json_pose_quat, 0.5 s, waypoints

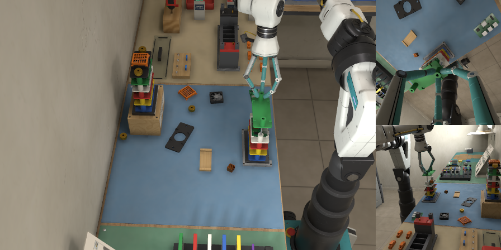R 267 -191 215, 0 26 -96, -94 -34 -9, 13, tips 0 -13 199, 11 6 199, -11 7 199. Base. Camera 435 868 1283, 5 -65 -76, -100 -4 -2
{"arm": {"position": [0.267, -0.191, 0.215], "rotation": [0.107, -0.814, 0.566, 0.078], "gripper": 0.013, "thumb": [0.000, -0.013, 0.199], "index": [0.011, 0.006, 0.199], "middle": [-0.011, 0.007, 0.199]}, "base": [0.000, 0.000, 0.000]}

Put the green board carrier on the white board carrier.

{"arm": {"position": [0.268, -0.191, 0.210], "rotation": [0.108, -0.811, 0.570, 0.078], "gripper": 0.000, "thumb": [0.000, -0.008, 0.198], "index": [0.006, 0.002, 0.197], "middle": [-0.005, 0.002, 0.196]}}
